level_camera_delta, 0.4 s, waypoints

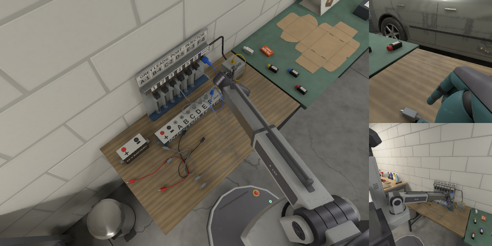R 342 1123 738, 36 82 44, 77 1 -64, 12, tips 15 26 122, 15 70 123, 7 36 87, -9 32 78, -18 32 70. Base. Camera 1949, -2 90 43, 100 2 0

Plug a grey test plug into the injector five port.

R502501503500500500499t500501500i500500500m500500500r500499499l500500501 B500500500
